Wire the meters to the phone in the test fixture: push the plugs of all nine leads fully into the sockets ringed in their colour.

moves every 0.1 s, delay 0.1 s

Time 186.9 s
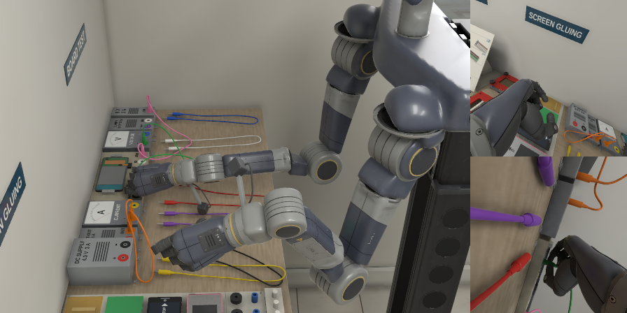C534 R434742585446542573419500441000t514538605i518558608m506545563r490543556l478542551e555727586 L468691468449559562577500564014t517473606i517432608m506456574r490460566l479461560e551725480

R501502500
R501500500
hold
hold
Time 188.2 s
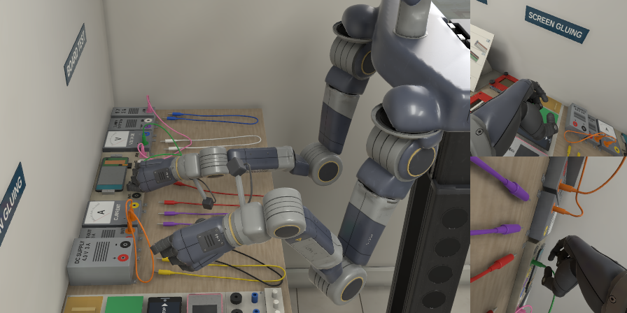C534 R437735580447543573419502441007t516532606i518563608m506545564r490542557l478541552e555727585 L468691468449559562577500564014t517473606i517432608m506456574r490460566l479461560e550725480

R501495500t501498500m500499507r500499506l500500504
Rm500500505l500500502
Rm500501504r500500504l500500502
Rr500500502
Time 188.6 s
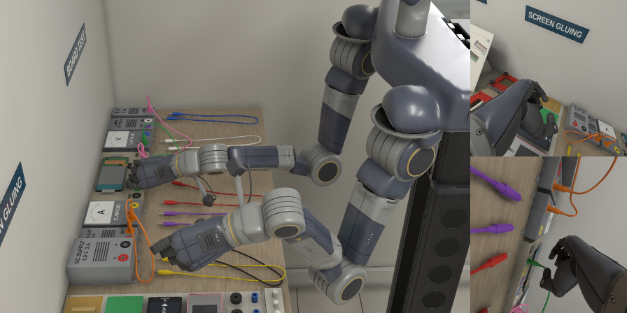C534 R437733579448543573419502441010t517529606i517565608m506543573r490540564l478540557e555727584 L468691469449559562577500564014t517473606i517432608m506456574r490460566l479461560e550725480

R502497502499501500500t500502500i500497500r500500502l501499503
R505490507497505498500t501504498i501496498l501499501
R509481512493509496500t500502500i500498500l501500501
R512475518489514494500t501504498i501496498m500500499r500500499l500500499
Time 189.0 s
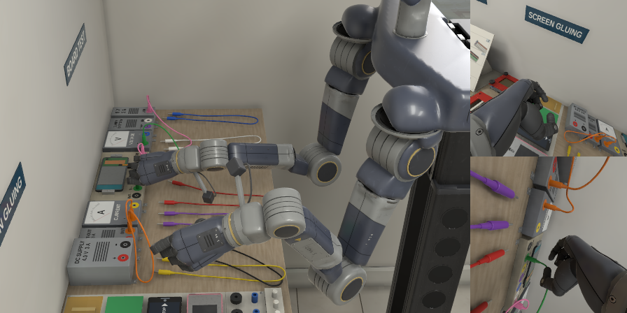C534 R439730581452547574416502445006t518532605i518563607m507544574r490540566l479539559e554727584 L468691469449559562577500564014t517473606i517432608m506456574r490460566l479461560e550725480

R514474523486519493500t500499501i500500501m499500500r500500501l500500501
R512481525484521493500t500502499i500496499m500500499r500500499l500500499
R509489525484521494500t499498501i499501501m500500501r500500501l500500501
R507494525484521495500
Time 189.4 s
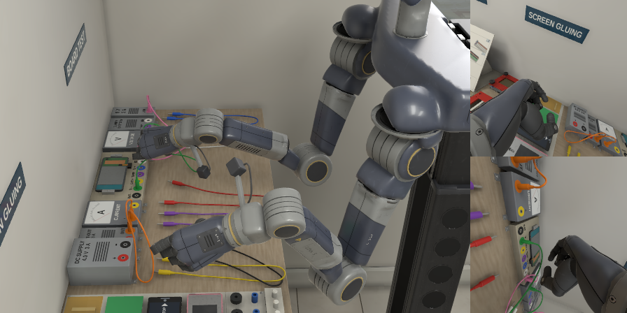C534 R445722590478566572405501470003t518534605i518560607m506544573r490540566l479539559e548723579 L468691468449559562577500564014t517473606i517432608m506456574r490460566l479461560e550725480

R506497526483521496500t500498501
R506498526483520498500i500501500
R506498526483520500500
R506498527483521501500
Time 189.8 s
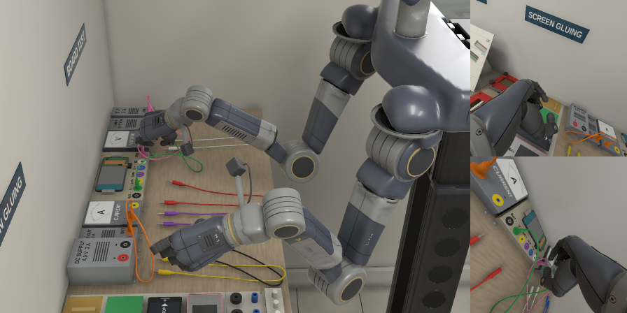C534 R449721602503585552400501504006t518532606i518562608m506544574r490540567l478539560e538718575 L468691469449559562577500564014t517473606i517432608m506456574r490460566l479461560e550725480

R507498527483521502500
R508498527483520503500
R508498527484520505500
R508498527484521506500
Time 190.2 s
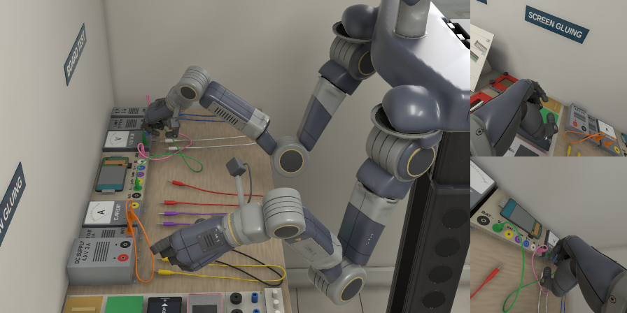C534 R452721611511595530405502530006t518532606i518562608m506544574r490540567l478539560e534715575 L468691469449559562577500564014t517473606i517432608m506456574r490460566l479461560e550725480

R508499526485521507500e493494499
R509499526486520508500e495496499
R510499526486520510500
R510500526487521511500
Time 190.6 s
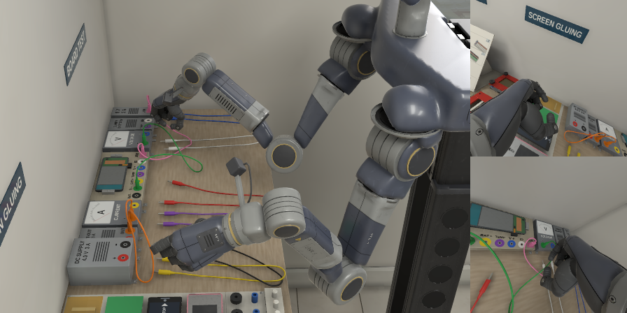C534 R455721623503600501421502561006t518532606i518562608m506544574r490540567l478539560e531713575 L468691469449559562577500564014t517473606i517432608m506456574r490460566l479461560e551725480

R511500526488521511500
R511500526489520513500
R511502526490520514500
R511506525491520514500
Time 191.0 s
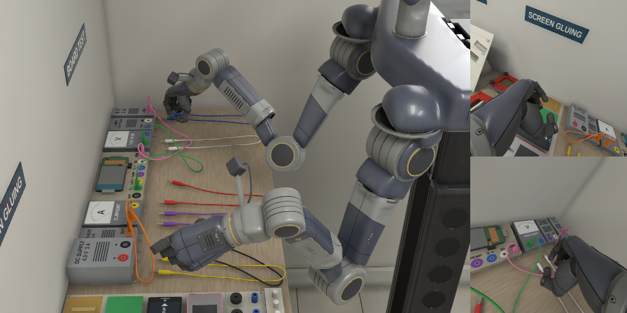C534 R459722633482597486443501582006t518532606i518562608m506544574r490540567l478539560e532715577 L468691469449559562577500564014t517473606i517432608m506456574r490460566l479461560e550725480

R512511525491520515500
R512519527492520515500
R512526528494520515500
R511527525496517513500e527513501
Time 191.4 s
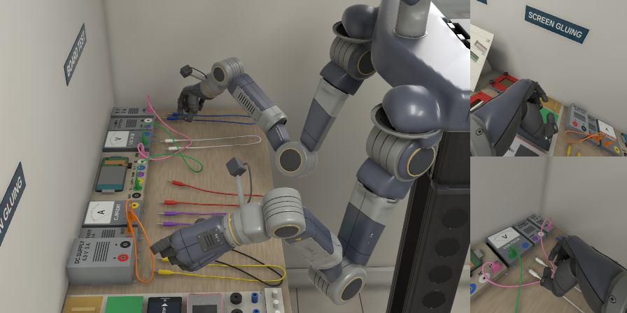C534 R462728643459590484467502594006t518532606i518562608m506544574r490540567l478539560e538719577 L468691469449559562577500564014t517473606i517432608m506456574r490460566l479461560e550725480

R509523520497514511500
R506516513498509508500
R504510507499505504500
R502504503500503502500
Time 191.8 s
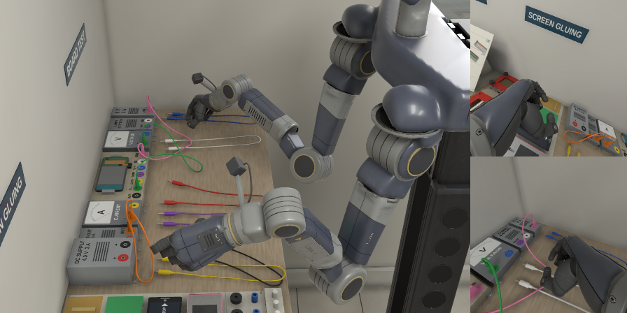C534 R465736651444582489484502599006t518532606i518562608m506544574r490540567l478539560e549724578 L468691469449559562577500564014t517473606i517432608m506456574r490460566l479461560e551725480

R502501501
hold
hold
R491499496500500496500
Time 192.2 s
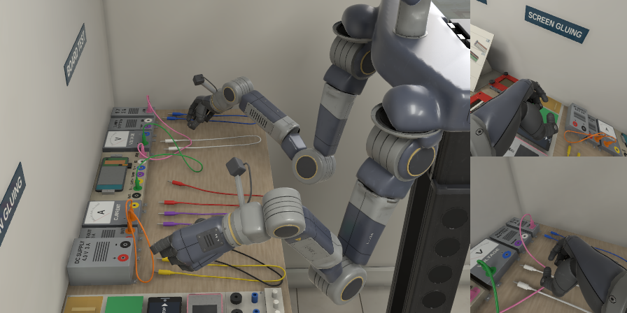C534 R465737652443582490486502599006t518532606i518562608m506544574r490540567l478539560e550724578 L468691469449559562577500564014t517473606i517432608m506456574r490460566l479461560e551725480

R481499492501500493500
R471500489502500489500
R468503488502500488500
R477511491501500492500
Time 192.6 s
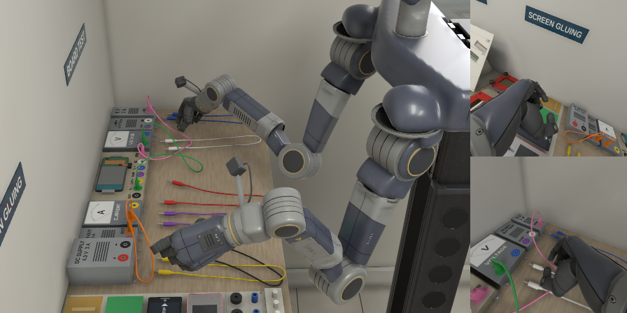C534 R456738648453588492486502599006t518532606i518562608m506544574r490540567l478539560e540719576 L468691469449559562577500564014t517473606i517432608m506456574r490460566l479461560e551725480

R491521496501500496500
R499525502
R501523505
R501518508
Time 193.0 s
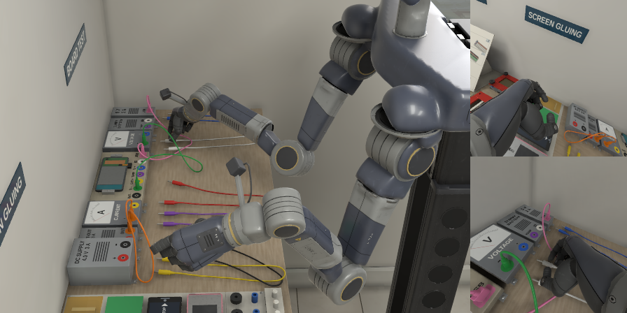C534 R451748647459591493486502599006t518532606i518562608m506544574r490540567l478539560e537718576 L468691469449559562577500564014t517473606i517432608m506456574r490460566l479461560e551725480

R500512509
R500508506
R500506502
hold
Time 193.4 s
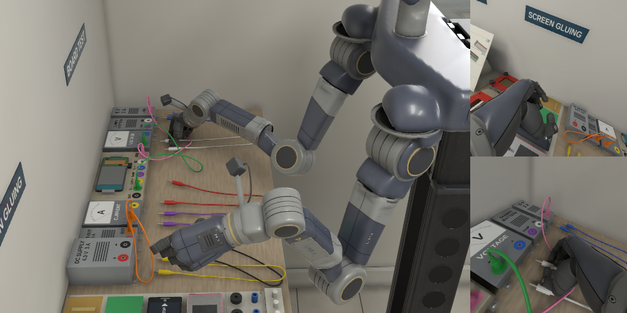C534 R451752650459591493486502599006t518532606i518562607m506544574r490540567l478539560e537718578 L468691469449559562577500564014t517473606i517432608m506456574r490460566l479461560e551725480

R502501500
hold
hold
Rt500504500i500496500
Rt500505500
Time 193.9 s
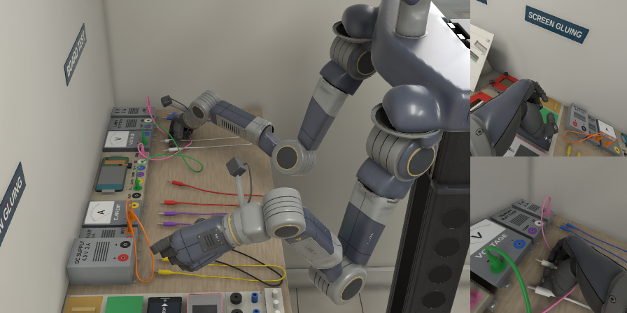C534 R451752650459591493486502599006t518532606i518562607m506544574r490540567l478539560e537718578 L468691469449559562577500564014t517473606i517432608m506456574r490460566l479461560e551725480

Ri500496500
Ri501495500
Rt500499499i500498499r500500499
R500501500t500505496i501493496m500500497r500500497l501500498
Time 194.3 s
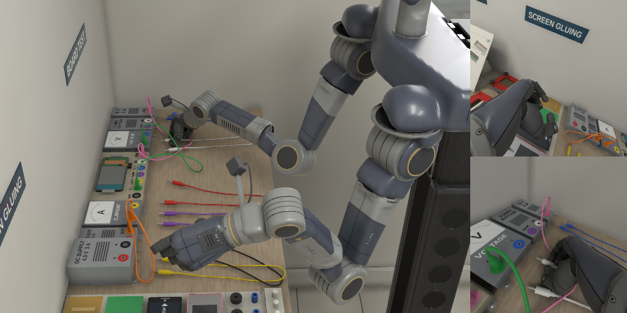C534 R451752650459591493486501599001t518535607i518559608m506544574r490540567l478539560e537718578 L468691469449559562577500564014t517473606i517432608m506456574r490460566l479461560e551725480

Rt501511493i502488493l501500497
Rt502513493i503487493m500500497r500500497
Rt502512494m500500497r500500497l501500497
R501496499m500500497r500500497
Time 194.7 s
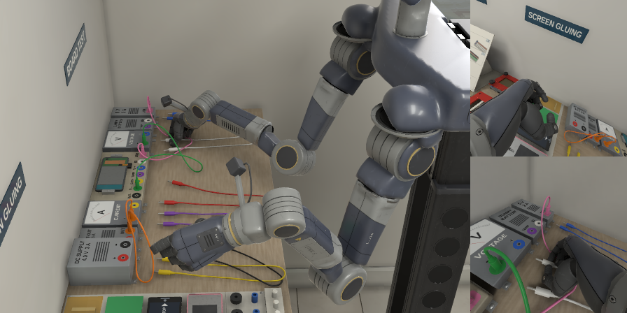C534 R451752650459591493486501599000t517536605i519557606m506544571r490540563l479539557e537718578 L468691469449559562577500564014t517473606i517432608m506456574r490460566l479461560e551725480

R501492499m500500497r500500497l501500498
R500490500t501511495i502490495m500500497r500500497l500500498
R501489501t501507497i501493497m500500497l500500498
R501490501t501505498i501495498m500500497r500501497l500500498
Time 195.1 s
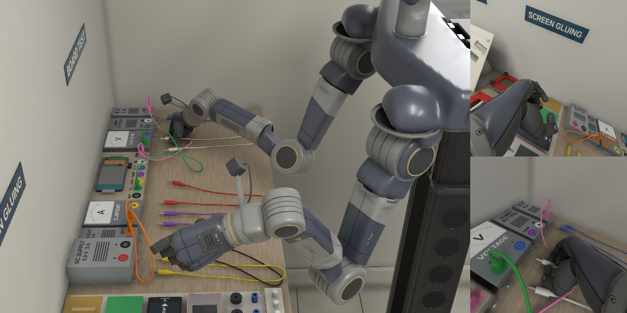C534 R451750650459591493486502599000t517537605i519557607m507544567r490540559l479539554e536718578 L468691469449559562577500564014t517473606i517432608m506456574r490460566l479461560e551725480

R501493500i501494498m500500497l500501498
R501496500m500501498
Ri501494497m500501498r499501499l500501499
hold
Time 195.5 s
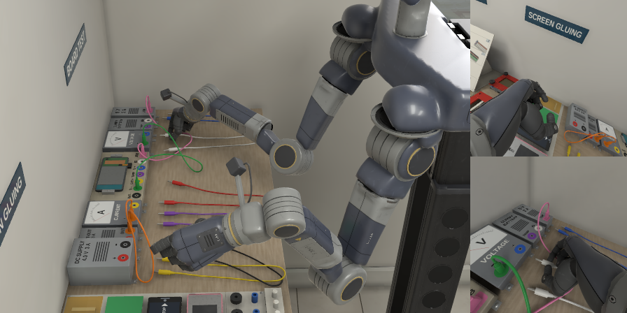C534 R451747650459591493486502599000t518536606i518557608m507545563r490541557l479540552e536717578 L468691469449559562577500564014t517473606i517432608m506456574r490460566l479461560e551725480

hold
R500490501500496497500r500502499l500501499
R499480502501490493500
R498470502503485489500e476485504
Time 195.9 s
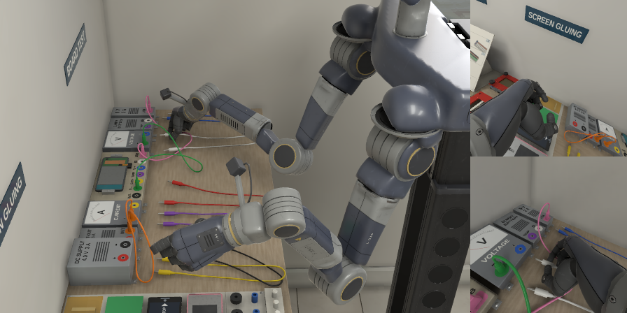C534 R451746650461592492484502599000t518536606i518557608m507545562r490542556l478541551e534717578 L468691469449559562577500564014t517473606i517432608m506456574r490460566l479461560e551725480

R498464502505481486500
R497461502506479486500
R497463502507479486500
R497470503509480487500
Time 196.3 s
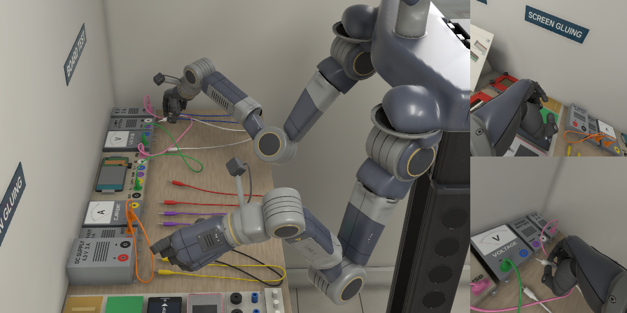C534 R450729651484598491455501589000t518536606i518557608m507545562r490543556l478541551e521708582 L468691469449559562577500564014t517473606i517432608m506456574r490460566l479461560e550725480

R495477504511480488500
R494483506511479489500
R493488507511479490500
R493491508512479490500
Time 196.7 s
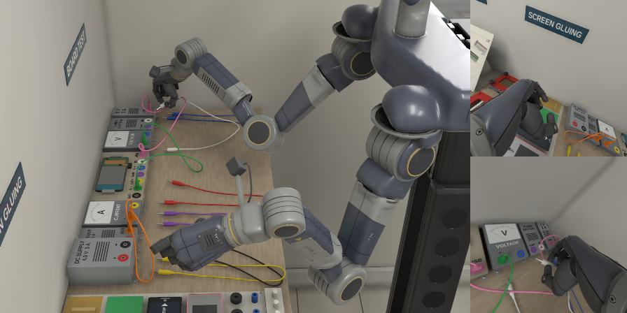C534 R449721653501600502433499574000t518536606i518557608m507545562r490543556l478541551e517704586 L468691469449559562577500564014t517473606i517432608m506456574r490460566l479461560e550725480

R493493508513480490500t500507497i501493497
R493494508513480491500t500506497i501494497
R493495508513479492500t501507497i502493497
R494496508514479494500t501506498i501494497
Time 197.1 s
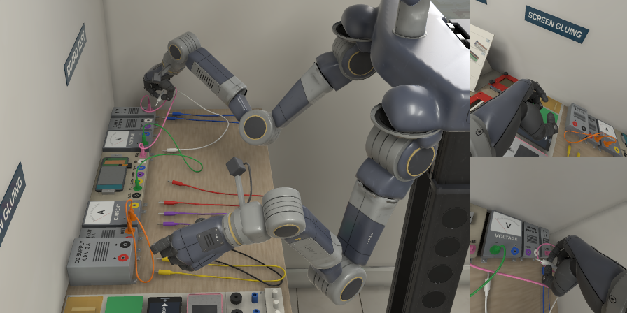C534 R446718657513596523413499550000t517536606i518557608m507545562r490543556l478541551e516703591 L468691469449559562577500564014t517473606i517432608m506456574r490460566l479461560e550725480

R494497508515480495500t501507497i501493496e504505504
R494497509515480497500t501509496i501492496
R494498509515479498500t501506497i501494497
R496498509516479499500t501507496i501493496
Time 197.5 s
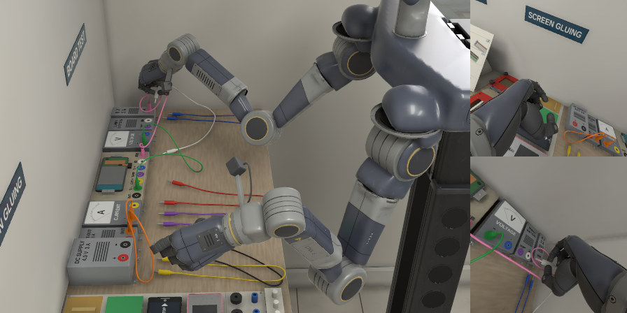C534 R442716662510588547402499521000t517536606i519557608m507545562r490543556l478541551e517705593 L468691469449559562577500564014t517473606i517432608m506456574r490460566l479461560e550725480

R496498509516480501500
R496499509515480503500t500506497i501494497
R496502509515479504500
R495506510516479504500t501507497i502493497
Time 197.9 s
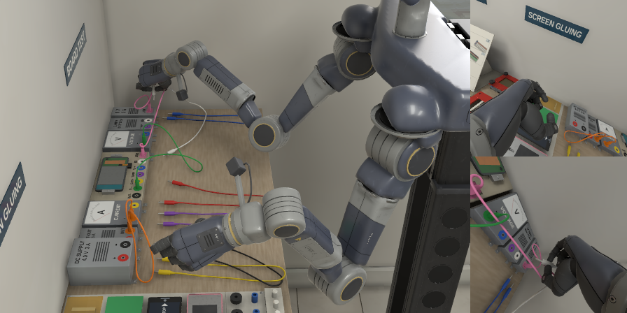C534 R439715666491574567401498490000t518536606i518557608m507545562r490543556l478541551e523712597 L468691469449559562577500564014t517473606i517432608m506456574r490460566l479461560e551725480

R494511509516480504500t501509496i502492496
R493520508515479505500t501507496i501493496
R493528507514480506500t501508496i501492495
R494528506511484506500t501510495i501490494
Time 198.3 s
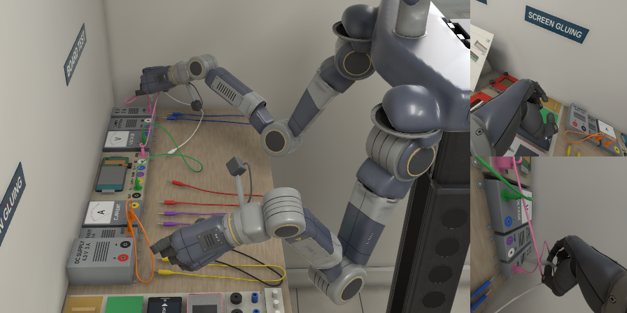C534 R434721671461553575411498455000t517536606i519557608m507545562r490543556l478541551e535720604 L468691469449559562577500564014t517473606i517432608m506456574r490460566l479461560e550725480

R496523504508488505500t502511494i502489494
R498514502505492504500t501510495i501490495
R499507501502496502500t501506497i500494497l500501500
hold
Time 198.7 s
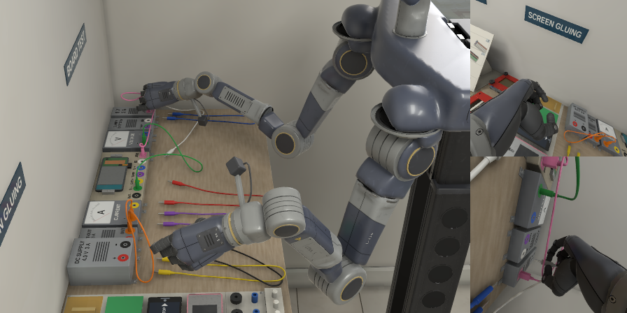C534 R432730672447542573418498442000t517536606i519556608m507545562r490543556l478541550e540722607 L468691469449559562577500564014t517473606i517432608m506456574r490460566l479461560e550725480

R500499499500499500500
R501499499
hold
R501500500
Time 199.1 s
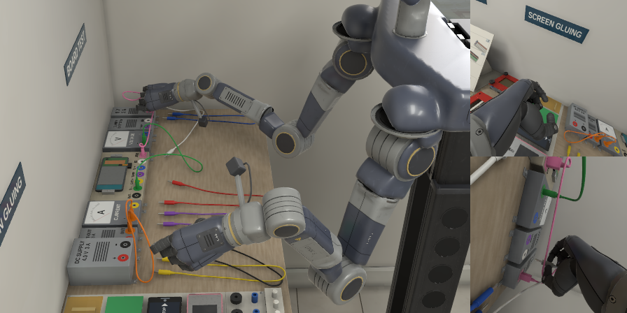C534 R432730672446542573419498441000t517536606i519556608m507545562r490543556l478542550e540722607 L468691469449559562577500564014t517473606i517432608m506456574r490460566l479461560e550725480

R501507499502500503500
R500513498503499505500
R501513498502499504500t501508496i501493496
R501508499502500503500t501507497i501494497
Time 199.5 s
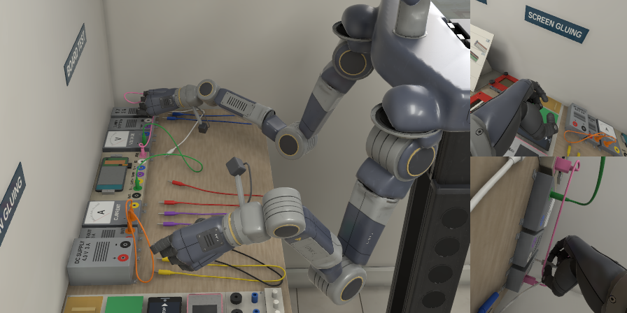C534 R431733672444538573420496441000t517536606i519556608m507545562r490543556l478542550e542723607 L468691469449559562577500564014t517473606i517432608m506456574r490460566l479461560e550725480

R501506499501500502500
R501505500
R502503499
R503501499
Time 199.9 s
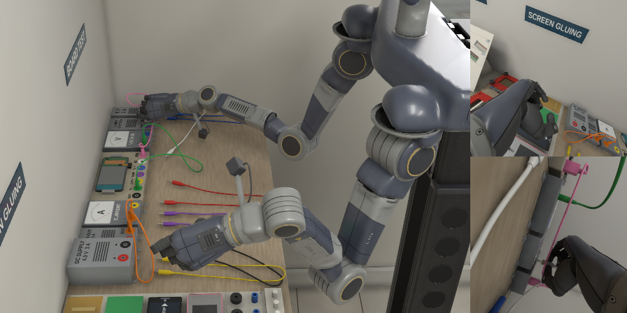C534 R431736672443536574420495440000t517536606i519556608m507545562r490543556l478542550e544724607 L468691469449559562577500564014t517473606i517432608m506456574r490460566l479461560e550725480

R501500500
R498500501
R500501500
R503501500
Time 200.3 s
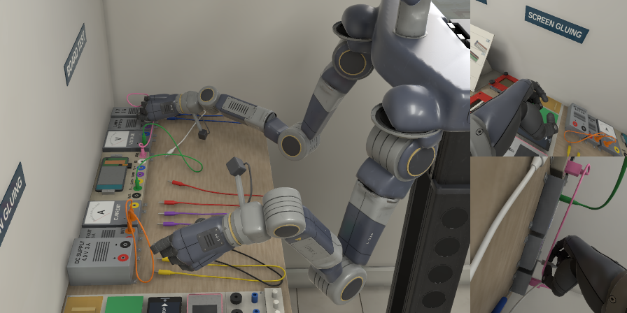C534 R431737672443536574420495440000t517536606i519556608m507545562r490543556l478542550e544724607 L468691469449559562577500564014t517473606i517432608m506456574r490460566l479461560e550725480

R503501499
R501501500
R500501500
Ri501493496
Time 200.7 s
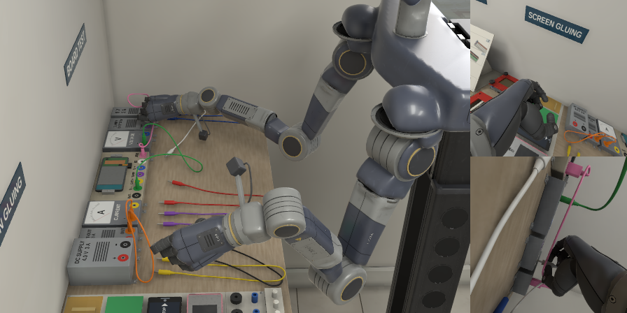C534 R431737671443536574420495440000t517536606i519557608m507545562r490543556l478542550e544724607 L468691469449559562577500564014t517473606i517432608m506456574r490460566l479461560e550725480

Rt501509496i501492495
Rt502510495i502490495
Rt503514493i503487493m500500501
R501501500496500499500t504520487i504481487r500500501l501499501
